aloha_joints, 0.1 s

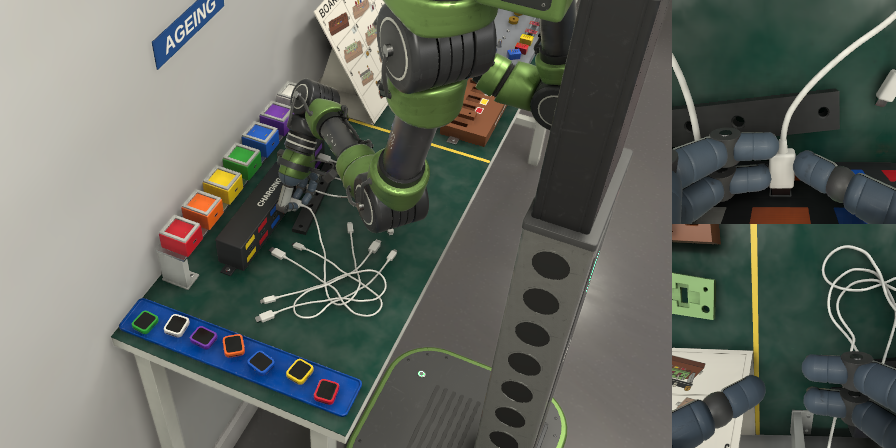R joints 0 -23 131 -39 -95 -105, 336 -290 158, 8 1 -100, -15 99 0, 22, tips 0 -20 130, 12 19 131, -12 19 130. L joints -41 9 79 -34 -112 -58, 416 7 33, 2 2 -100, 6 100 2, 10, tips 0 14 129, 12 -12 129, -12 -14 130. Torso joints 777. Base. Camera -217 1102 1292, 31 -62 -72, -90 -44 0
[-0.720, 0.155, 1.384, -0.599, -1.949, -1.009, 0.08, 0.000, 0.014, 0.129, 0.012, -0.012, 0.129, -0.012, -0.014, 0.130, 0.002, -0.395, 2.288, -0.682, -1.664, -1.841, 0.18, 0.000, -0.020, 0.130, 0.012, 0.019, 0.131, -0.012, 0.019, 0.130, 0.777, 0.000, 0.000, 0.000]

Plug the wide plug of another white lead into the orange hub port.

[-0.719, 0.157, 1.381, -0.600, -1.946, -1.008, 0.00, 0.000, 0.010, 0.127, 0.012, -0.010, 0.129, -0.012, -0.011, 0.129, 0.002, -0.394, 2.286, -0.682, -1.664, -1.842, 0.18, 0.000, -0.021, 0.129, 0.012, 0.020, 0.131, -0.012, 0.019, 0.130, 0.777, 0.000, 0.000, 0.000]
